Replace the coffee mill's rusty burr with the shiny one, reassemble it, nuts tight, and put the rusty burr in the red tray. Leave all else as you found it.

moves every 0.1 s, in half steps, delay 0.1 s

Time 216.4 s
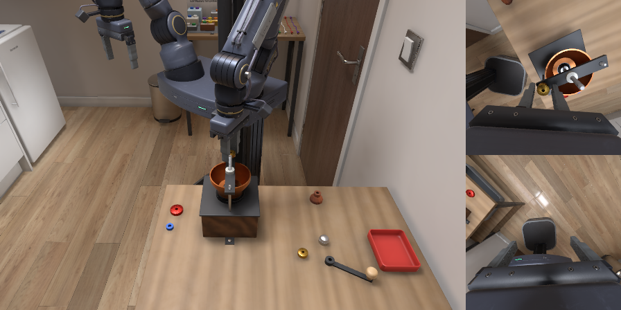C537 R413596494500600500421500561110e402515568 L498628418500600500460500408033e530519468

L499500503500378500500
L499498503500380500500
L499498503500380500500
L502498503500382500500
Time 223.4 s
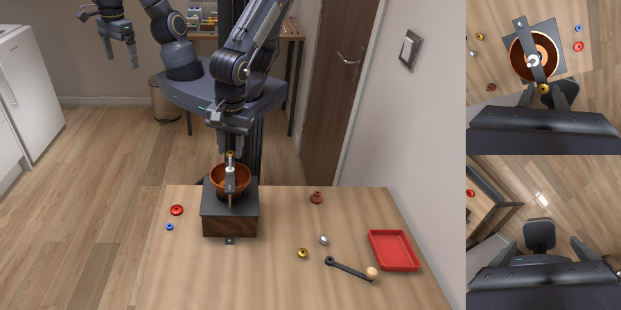C537 R413596494500600500421500561110e402515568 L498625418500600500408500538037e535520469

L554472445500410500500
L568494433500396500500
L576514426500390500500
L575526429500390500500
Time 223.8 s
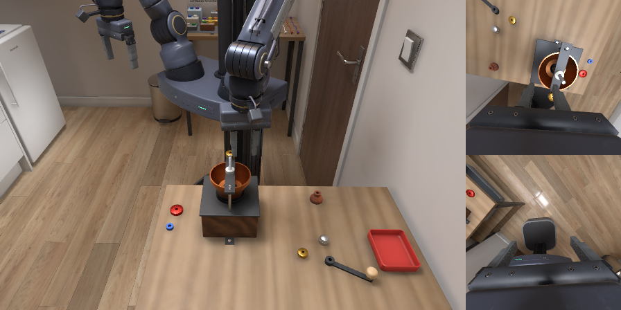C537 R413596494500600500421500561110e402515568 L508619407500600500402500479037e536520468

L571534431500392500500
L571542431499388498500
L564550435499390498500
L564558437499388498500
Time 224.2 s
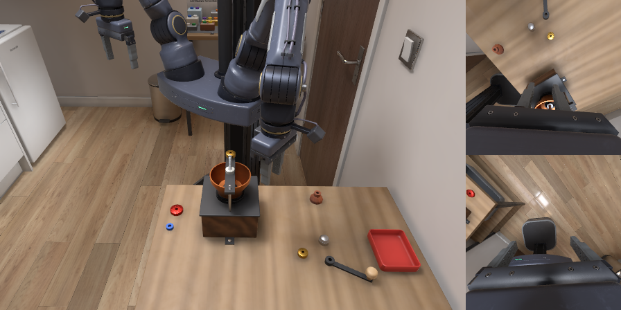C537 R413596494500600500421500561110e402515568 L523626392500600501446501416037e534527458

L559564442497390499500
L555572447497390499500
L546580454499390498500
L540588462500388500500
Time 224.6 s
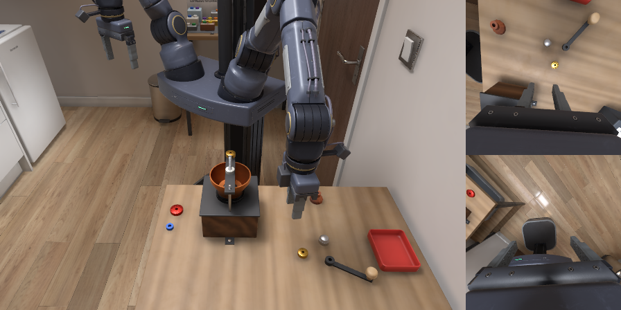C537 R414596494500600500421500561110e402515568 L536640379500600500522500402037e533539445

L527584474498392501500
L517572486497400499500
L507552496499422498500
L502530499500450500500
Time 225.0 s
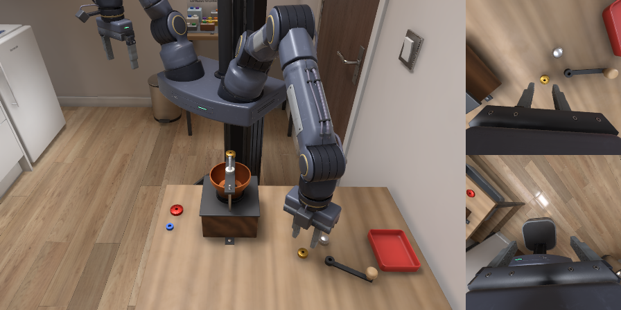C537 R414596493500600500421500561110e402515568 L542658373500600500584501446037e530553436

L501510502500476500500
L499502503
hold
hold
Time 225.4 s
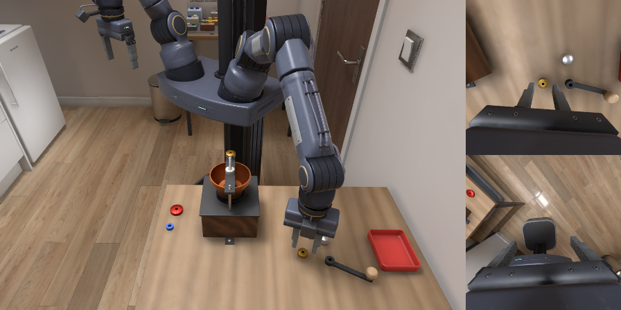C537 R414596494500600500421500561110e402515568 L542662372500600501594500467037e529557434

L499514503
L499530503
L500536504
L499528503
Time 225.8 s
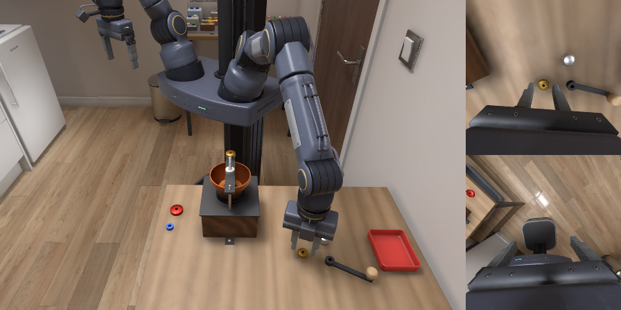C537 R414596494500600500421500561110e402515568 L542665372500600501594500466037e529559433

L499514503
hold
hold
L499496503497500499478
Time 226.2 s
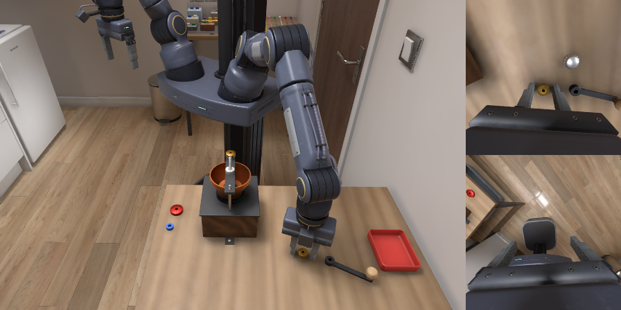C537 R414596493500600500421500561110e402515568 L542669373500600501594500466037e529561432

hold
hold
L501498502
hold
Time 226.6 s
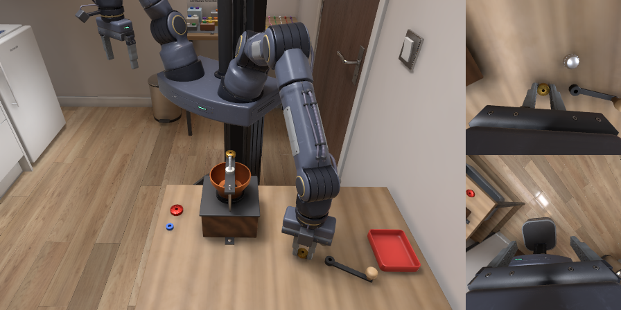C537 R414596494500600500421500561110e402515568 L542669373500600500594500466024e529561432

hold
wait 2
L499482503500494500500
L497464504500486500500
L491442505500462500500
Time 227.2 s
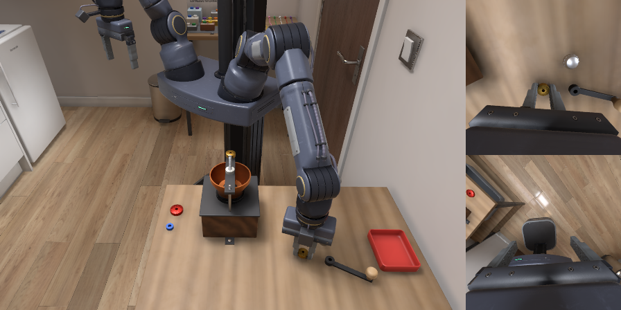C537 R414596494500600500421500561110e402515568 L542669373500600500594500467023e529560432

L488432507500436500500e468460516
L478426510500412500500
L472430511500396500500
L465432515500390500500
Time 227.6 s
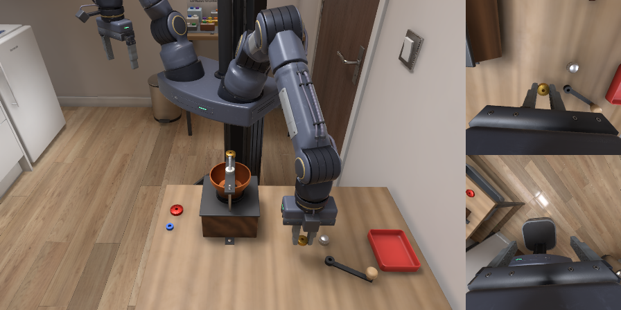C537 R414596494500600500421500561110e402515568 L541658373500600500600500499023e523552436

L461436517500390500500
L459440516500390500500
L455442518501390502500
L452446517500390500500
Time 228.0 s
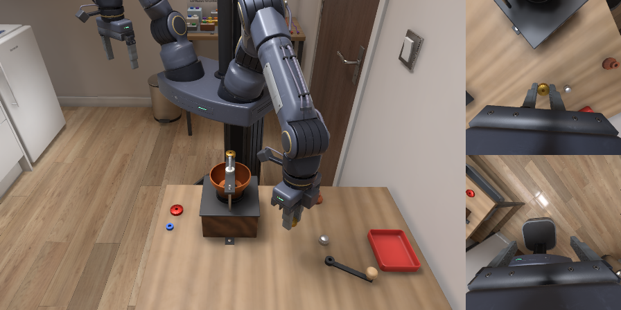C537 R414596494500600500421500561110e402515568 L533644376500600500571500570023e514543441

L449446519500388500500
L447450520500390500500
L446450523500388500500
L445452521500390500500e439484529
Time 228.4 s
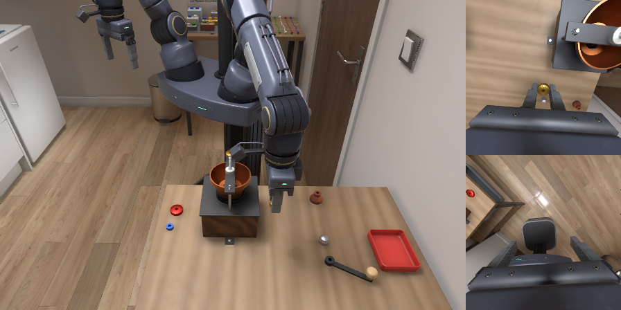C537 R413596494500600500421500561110e402515568 L522632379500600500490500600023e503537447

L444456522500390500500e437490530
L440458524500388500500
L440462524500390500500
L442464523500392500500
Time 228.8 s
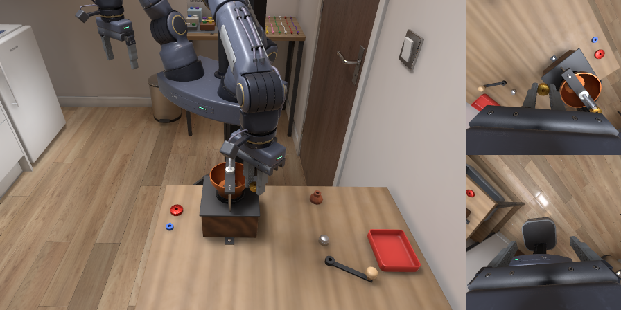C537 R413596494500600500421500561110e402515568 L510623384500600500423500563023e491534454

L445470521500400500500
L460484515500426500500
L472494511500448500500
L488498507500474500500
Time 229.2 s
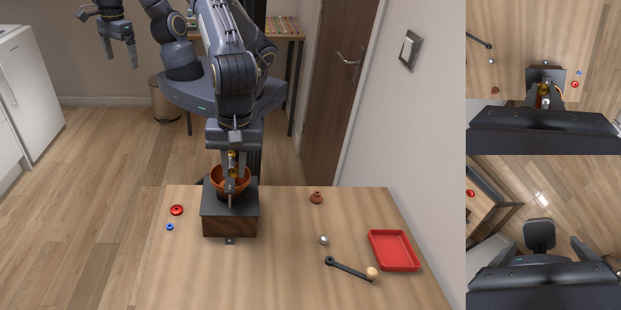C537 R413596494500600500421500561110e402515568 L499617387500600500400500501023e481534460

L497498504
hold
hold
hold
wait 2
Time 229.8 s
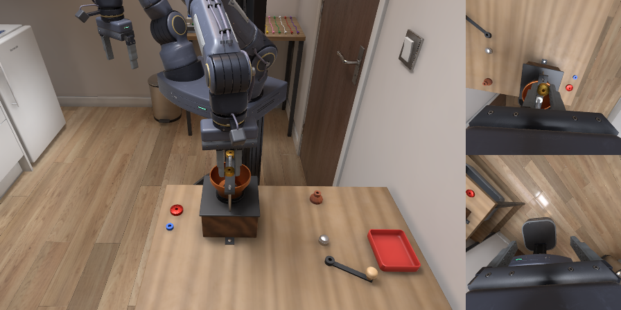C537 R413596494500600500421500561110e402515568 L497617388500600500401500489023e479534461

L503498501
hold
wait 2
L500510504
L500524504
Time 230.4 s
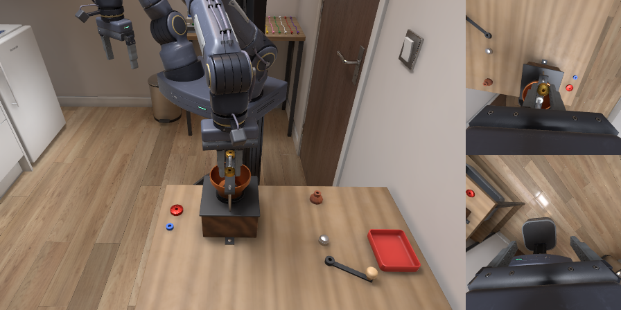C537 R413596494500600500421500561110e402515568 L498617388500600500401500489023e479534460

L501538502
L501544502
L501534502
L501520502
